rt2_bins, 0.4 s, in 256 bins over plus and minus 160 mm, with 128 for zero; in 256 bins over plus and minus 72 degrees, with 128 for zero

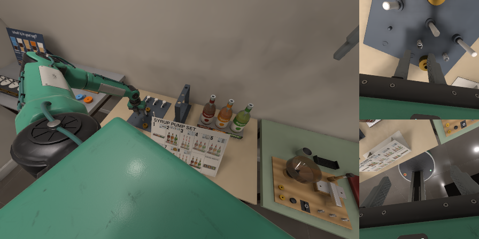R 486 -125 710, 0 0 -100, 0 -100 0, 110. L 421 603 92, 1 -1 -100, 51 -86 1, 30. Base. Head 35 54. Camera 115 44 831, 47 33 -82, 57 -82 0

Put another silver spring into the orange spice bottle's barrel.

0 128 128 128 128 128 128 0 128 128 126 128 128 128 185 128 128 128 128 128
